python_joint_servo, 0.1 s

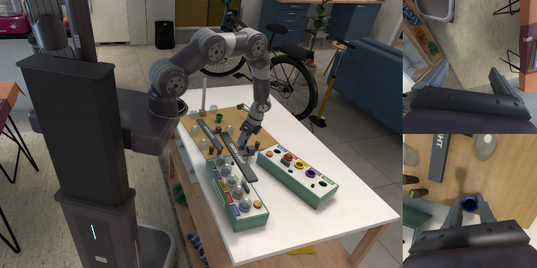R joints 50 57 22 84 31 25 38, 347 -454 57, 11 21 -97, 89 -46 0, 37. L joints 45 23 12 103 0 42 -45, 337 462 295, 0 0 -100, 0 100 0, 94. Torso joints 835. Base. Camera -691 -436 803, 80 14 -58, 21 -97 6
right.servo_j([0.873, 0.998, 0.389, 1.462, 0.536, 0.442, 0.668])
right.gripper.move(0.037)
left.servo_j([0.781, 0.405, 0.214, 1.794, -0.001, 0.730, -0.781])
left.gripper.move(0.094)
torso.move(0.835)
base.move(0.000, 0.000, 0.000)

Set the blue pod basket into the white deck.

right.servo_j([0.878, 0.943, 0.382, 1.505, 0.525, 0.455, 0.703])
right.gripper.move(0.036)
left.servo_j([0.782, 0.405, 0.214, 1.794, 0.000, 0.729, -0.782])
